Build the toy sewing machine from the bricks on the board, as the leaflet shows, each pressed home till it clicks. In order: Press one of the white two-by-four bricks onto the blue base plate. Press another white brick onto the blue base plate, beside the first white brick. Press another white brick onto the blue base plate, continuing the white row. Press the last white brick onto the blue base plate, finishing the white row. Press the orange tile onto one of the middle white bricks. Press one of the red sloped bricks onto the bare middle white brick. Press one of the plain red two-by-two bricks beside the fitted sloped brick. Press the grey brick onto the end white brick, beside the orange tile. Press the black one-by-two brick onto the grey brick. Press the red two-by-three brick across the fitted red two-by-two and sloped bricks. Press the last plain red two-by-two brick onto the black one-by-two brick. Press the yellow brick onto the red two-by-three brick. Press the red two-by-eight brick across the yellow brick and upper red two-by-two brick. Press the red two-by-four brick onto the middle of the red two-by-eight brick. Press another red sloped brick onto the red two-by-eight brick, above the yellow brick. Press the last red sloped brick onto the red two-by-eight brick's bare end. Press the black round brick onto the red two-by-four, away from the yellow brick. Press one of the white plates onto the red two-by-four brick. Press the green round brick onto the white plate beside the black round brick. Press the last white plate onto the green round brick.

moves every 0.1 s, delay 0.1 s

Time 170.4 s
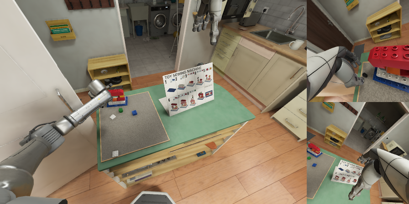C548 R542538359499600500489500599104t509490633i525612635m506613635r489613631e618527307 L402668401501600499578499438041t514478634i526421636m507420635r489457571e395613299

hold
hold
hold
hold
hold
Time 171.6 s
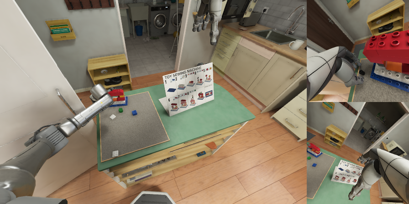C548 R542538359499600500489500599104t509490633i525612635m506613635r489613631e618527307 L402675401500600500579500439033t514475634i526426636m507424635r489457571e398615299

L500504499t500497500i500506500m500505500
Lt501497500i500506500m500505500
Lt501496500i500506500m500505500
Li500506500m500505500
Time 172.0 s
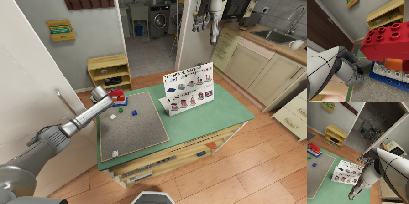C548 R542538359499600500489500599104t509490633i525612635m506613635r489613631e618527307 L402678401500600500579500439023t515471634i526433636m506430635r489457571e399616298

Lt501496500i500506499m500505500
Lt501496500i500507499m500505500
Li500506500m500505500
Lt501496500m500505500
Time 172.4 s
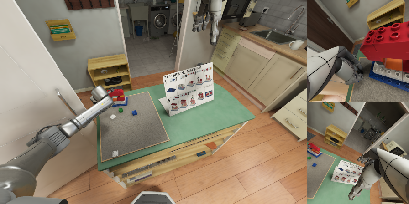C548 R542538359499600500489500599104t509490633i525612635m506613635r489613631e618527307 L402678401500600500579500439012t516467634i526441635m506437635r489457571e399616298

L501497499t500501500i499499500m500505500
L501489499t500499500i499502499m500501499
L501478499t501494498i499505498m500502498r500500499
L501462499500502500500t501489497i499506498m500502498r500500497
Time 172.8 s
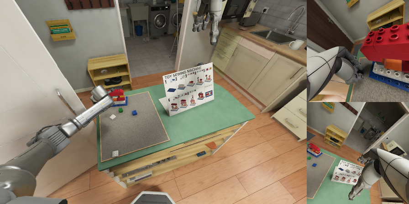C548 R542538359499600500489500599104t509490633i525612635m506613635r489613631e618527307 L402676401500600500579500439010t516468634i526442636m507441636r489457571e398615298

L503449501500504500500t501490498e486484506
L509442504500510500500t501490498m500504499r500500497e484479508
L514441507500515500500t501490497i498506498m500505498r500500497e486477510
L521449510500522500500t501489497r500500497
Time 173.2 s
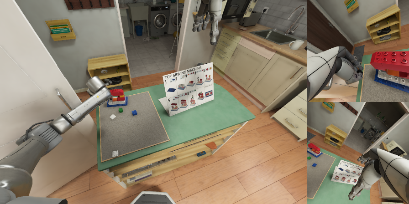C548 R542538359499600500489500599104t509490633i525612635m506613635r489613631e618527307 L404658402500600500574500433007t516465634i526443636m507440635r489457568e392610299

L526461512499527500500t501489497r500500497
L529476514499530499500t500489497r500499497
L528487514500530499500t500489497r500499497
L525498512500527499500t500489497r500499497
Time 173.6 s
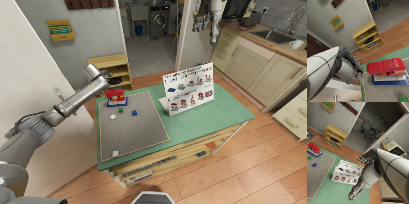C548 R542538359499600500489500599104t509490633i525612635m506613635r489613631e618527307 L413642407500600499546500411007t516465634i526443636m507440635r489456564e388602303

L521505510500523499500t500489497r500499498
L514509506501516499500t500489497r500499498
L508510503501509499500t500490497r500498499
L503508500t500490497
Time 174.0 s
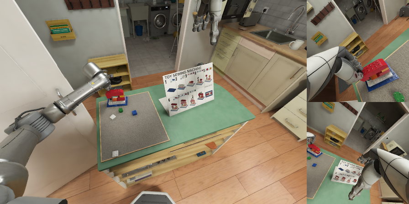C548 R542538359499600500489500599104t509490633i525612635m506613635r489613631e618527307 L422643411500600499515499401007t516465634i526443636m507440635r489455561e389600305

L501503499500501500500t500489497
Lt500489497
Lt500489497
Lt500490497
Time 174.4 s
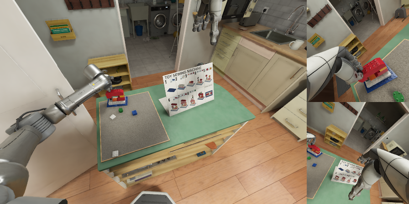C548 R542538359499600500489500599104t509490633i525612635m506613635r489613631e618527307 L423645412500600499512499401007t516465634i526443636m507440635r489453560e389601305

Lt500490497
Lt500489497i499506498
Lt500489497
Lt500489497
Lt500491498i499505499
Lt499493498i499504499m500504498
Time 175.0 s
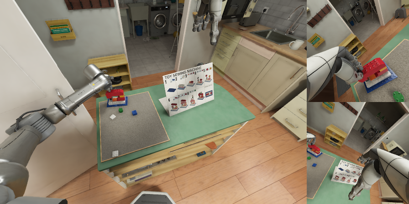C548 R542538359499600500489500599104t509490633i525612635m506613635r489613631e618527307 L423645412500600499512499401006t516465634i526444636m507440635r489453560e389601305

L501500499502499500500t499493498
L502501500t499493498
L502502500502499500500t500492498
L501502500t500492498
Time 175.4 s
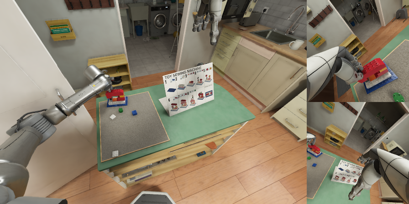C548 R542538359499600500489500599104t509490633i525612635m506613635r489613631e618527307 L423646412500600501513501401007t516465634i527444636m507440635r489453560e390602304

Lt500492498
L499500498t500492498
L499500499t500492498
L500500500t500492498i499503499m499504498
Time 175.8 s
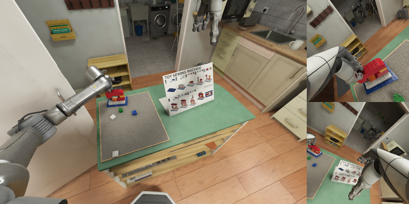C548 R542538359499600500489500599104t509490633i525612635m506613635r489613631e618527307 L423647412500600502513502401007t516465634i527444636m507440635r489453560e390602304

L500499500t500492498
L499500499t500492498
L499503498t500492498
L500506498t500492498
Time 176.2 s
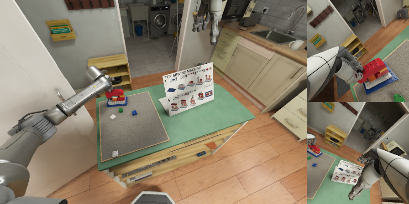C548 R542538359499600500489500599104t509490633i525612635m506613635r489613631e618527307 L423647412500600502513502401007t516465634i527444636m506440635r489453560e390602304

L501506498t500491497i498504498
Lt500490497m500504498
L500503498t500489497i498505498m500505498
Lt500490497
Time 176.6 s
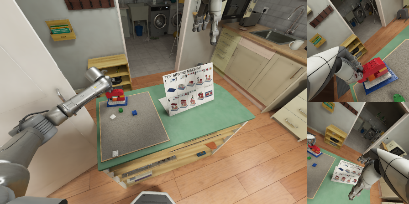C548 R542538359499600500489500599104t509490633i525612635m506613635r489613631e618527307 L423648413500600502513502401006t516464634i526444636m506440635r489453560e390603304

Lt500492498i499504499m500504499
L501500499t500497499i500501499m500501499e501497503
L501498499t500501500i500499500m500499500
hold
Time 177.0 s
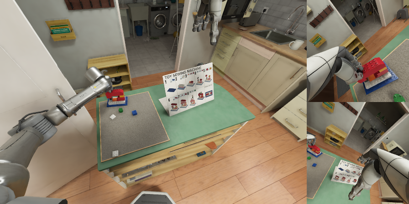C548 R542538359499600500489500599104t509490633i525612635m506613635r489613631e618527307 L423648412500600502513502401007t516465634i526444636m506440635r489453560e390602304

Lt500501500i500499500m500499500
L500498499t500501500i500499500m500499500
L500496499t500503500i500497500m500497500
L500491499t499507500i499491500m500491500r500501503
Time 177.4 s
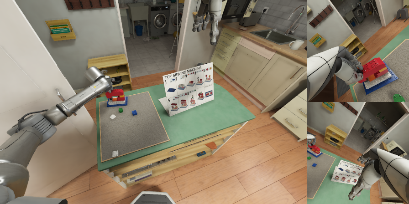C548 R542538359499600500489500599104t509490633i525612635m506613635r489613631e618527307 L423648412500600502513502401011t516467634i526442636m506438635r489453560e390602304

L500485499t499507500i499488499m500491500r500501506
L501479499t499504500i500489499
L501476498t500501500i500493500r500501506
L500483498t500498500r500502505
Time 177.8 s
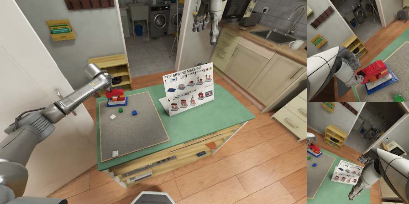C548 R542538359499600500489500599104t509490633i525612635m506613635r489613631e618527307 L423641412500600502513502401028t515473634i526430635m506429635r489454566e389600305

Lt500497500r500502504
L500499499
hold
Lr500500501
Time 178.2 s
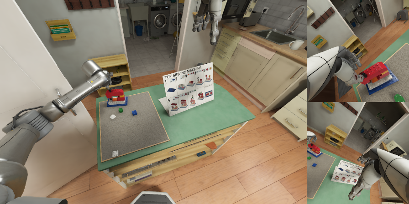C548 R542538359499600500489500599104t509490633i525612635m506613635r489613631e618527307 L423639412500600502513502401026t515471634i526428635m506429635r489457571e388598305

hold
Lt500501501i500498501
Lt498509502i499489502m500507496
Lt496523502i497474502m499520476
Lt495533499i495467499m500523459
Lt495530497i492472497m501516457
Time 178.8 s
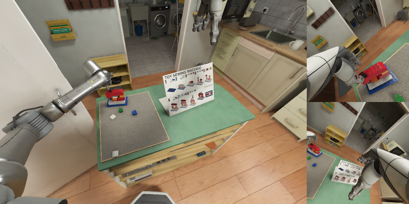C548 R542538359499600500489500599104t509490633i525612635m506613635r489613631e618527307 L423639412500600502513502401036t513480636i525416638m506438628r489457571e388598305

Lm501506473
hold
Lm500500494
Lt500501500m500499496
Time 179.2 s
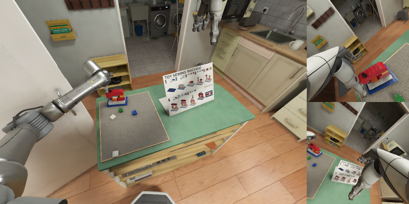C548 R542538359499600500489500599104t509490633i525612635m506613635r489613631e618527307 L423639412500600502513502401071t509509633i517390635m506454585r489457571e388598305

L501494498t501495501i500503501m500499497
L501486496501502500500t501491501i499507501
L501487489500506500500t502489500i500510500
L503497479500512500500t501492500i499510499
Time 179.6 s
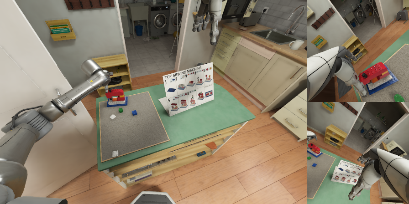C548 R542538359499600500489500599104t509490633i525612635m506613635r489613631e618527307 L423636412500600502512502401067t509506634i517393636m506453581r489457571e387598305

L504513469499519500500i500509499
L506528460499524500500t501498499i500509496
L506539455499527500500t501494499i500510493e476505469
L506545455499528499500t502491496i500510490
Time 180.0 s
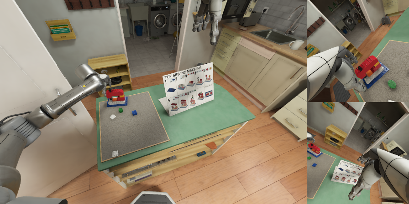C548 R542538359499600500489500599104t509490633i525612635m506613635r489613631e618527307 L425641401500600502488502401051t511498634i516407634m506453581r489457571e379599297

L506547458499526499500t502490493i500509492
L506548462499523500500t503490490i500504495
L505545468499519500500t502491493i500499500
L503538476499515500500t500497500i501504499m500500499r500500499
